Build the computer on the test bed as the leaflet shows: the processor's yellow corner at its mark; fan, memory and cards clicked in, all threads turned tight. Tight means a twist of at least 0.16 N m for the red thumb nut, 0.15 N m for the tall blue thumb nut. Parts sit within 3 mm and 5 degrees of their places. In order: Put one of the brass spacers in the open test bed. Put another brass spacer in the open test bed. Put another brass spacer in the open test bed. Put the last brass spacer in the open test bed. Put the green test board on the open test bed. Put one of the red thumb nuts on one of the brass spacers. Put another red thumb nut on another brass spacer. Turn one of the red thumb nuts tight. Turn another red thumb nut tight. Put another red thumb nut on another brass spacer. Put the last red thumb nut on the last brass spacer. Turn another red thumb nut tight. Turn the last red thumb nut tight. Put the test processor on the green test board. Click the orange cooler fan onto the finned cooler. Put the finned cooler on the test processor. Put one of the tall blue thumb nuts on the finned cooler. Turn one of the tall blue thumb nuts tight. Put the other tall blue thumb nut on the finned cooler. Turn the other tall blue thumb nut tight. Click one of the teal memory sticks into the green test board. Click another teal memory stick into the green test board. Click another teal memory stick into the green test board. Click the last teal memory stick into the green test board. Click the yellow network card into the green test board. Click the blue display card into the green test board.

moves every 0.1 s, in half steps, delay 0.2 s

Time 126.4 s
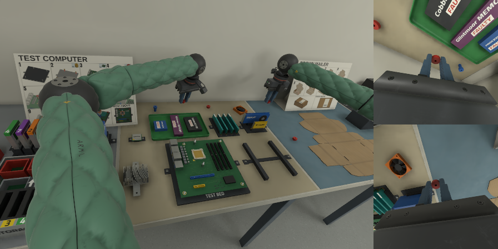C539 R629619461500600500597500523020e702569356 L512624443488598518417500444021e441564334

R413490399 L503494363497478501500e445506462
R413490399e490506506 L501496362498478499500e452508467
R413492399 L501498362498478499500e452510463
R415496400 L500502364498478499500e461512468
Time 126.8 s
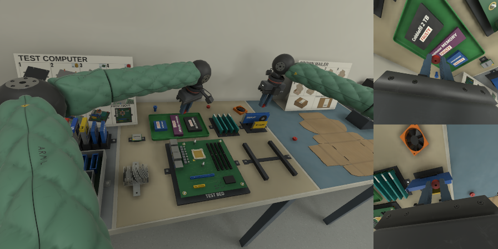C539 R613616441500600500597500523020e705568354 L513622416485598516426500432021e427562325

R412488401 L501496362499478502500
R414492402 L502500365497478501500
R412490401 L503500363497478501500e465514468
R423492411 L501500362498478499500e469510470
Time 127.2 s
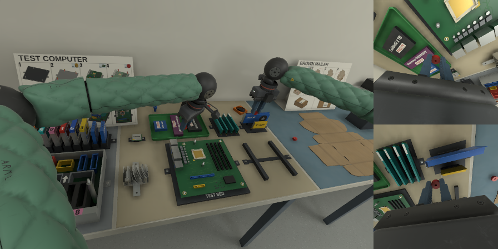C539 R596615421500600500597500523020e704569355 L514622388483598514437500422021e416563316

R437492426 L503498363500478500500e472510472
R453500443 L502502360497478501500e476518473
R469490465 L503496366497478501500e476510476
R485498481 L502506365498478499500e479516475
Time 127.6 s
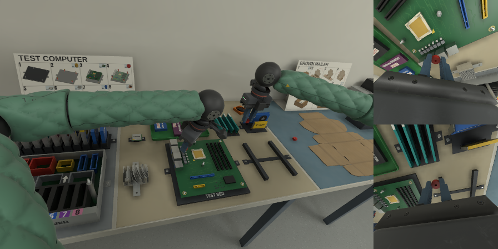C539 R581614404500600500597500523020e699570358 L515623360481598511450500413021e409564309

L502516372500480500500e482524479
L503526397500484500500e490528485
L500536432497488501500
L499536463
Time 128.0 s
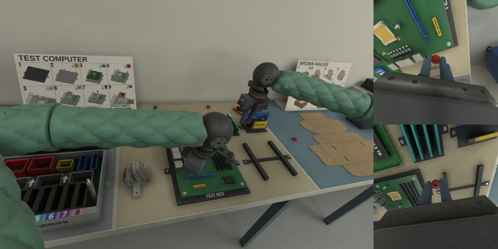C539 R578614401500600500597500523020e697570359 L515625334480598508463500407021e404566304

L499528486
L500514496
hold
hold
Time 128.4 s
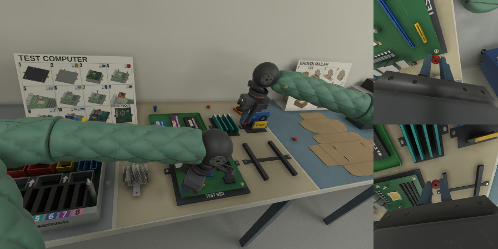C539 R578614401500600500597500523020e697570359 L515632328479598506467498406021e404571303

hold
hold
L501498498
R499498497
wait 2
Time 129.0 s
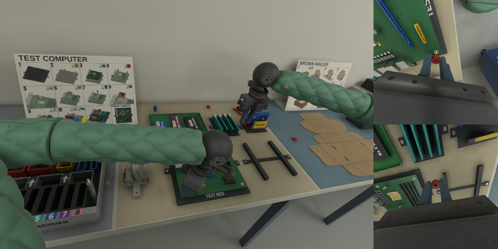C539 R578614401500600500597500523020e697570359 L516632328479598506467499406021e404572303

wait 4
L501502498500498500500
L502504496
L502506496
L502506496
L501506498
